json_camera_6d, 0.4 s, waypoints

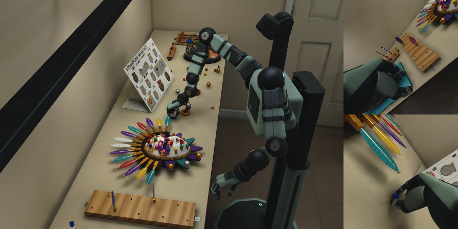R 5 15 2069, 1 81 59, -98 -10 15, 6, tips 13 24 104, 13 49 105, 5 37 59, -8 34 53. L 186 279 1322, 2 81 59, 100 3 -7, 27, tips 13 -20 104, 18 -58 105, 3 -59 105, -10 -59 102. Base. Camera 1249, -1 -81 -59
{"right": {"position": [0.005, 0.015, 2.069], "rotation": [-0.177, 0.581, -0.794, -0.984, -0.100, 0.146], "gripper": 0.006, "thumb": [0.013, 0.024, 0.104], "index": [0.013, 0.049, 0.105], "middle": [0.005, 0.037, 0.059], "ring": [-0.008, 0.034, 0.053]}, "left": {"position": [0.186, 0.279, 1.322], "rotation": [0.080, -0.585, 0.807, 0.997, 0.034, -0.074], "gripper": 0.027, "thumb": [0.013, -0.020, 0.104], "index": [0.018, -0.058, 0.105], "middle": [0.003, -0.059, 0.105], "ring": [-0.010, -0.059, 0.102]}, "base": [0.000, 0.000, 0.000]}

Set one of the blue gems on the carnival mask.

{"right": {"position": [0.004, -0.026, 2.036], "rotation": [-0.177, 0.581, -0.794, -0.984, -0.100, 0.146], "gripper": 0.000, "thumb": [0.013, 0.031, 0.102], "index": [0.014, 0.044, 0.103], "middle": [0.005, 0.037, 0.056], "ring": [-0.008, 0.034, 0.051]}, "left": {"position": [0.187, 0.280, 1.322], "rotation": [0.080, -0.586, 0.806, 0.997, 0.035, -0.074], "gripper": 0.026, "thumb": [0.013, -0.019, 0.104], "index": [0.018, -0.059, 0.105], "middle": [0.003, -0.059, 0.105], "ring": [-0.010, -0.059, 0.103]}, "base": [0.000, 0.000, 0.000]}
